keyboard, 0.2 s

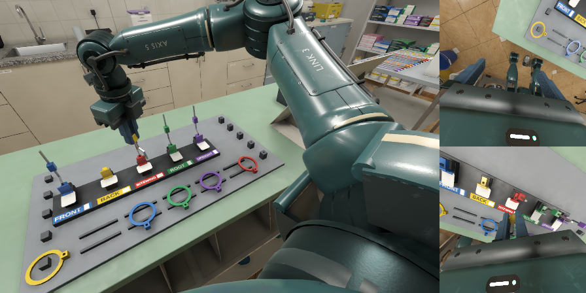R -227 303 399, -6 99 10, 34 -7 94, 12. L -378 180 18, 0 100 0, 73 0 68, 110. Base. Head -43 40. Camera 465, 0 64 77, 100 0 0

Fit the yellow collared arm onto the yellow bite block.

R> a47 r2 s8 i1 e17 j3 x12
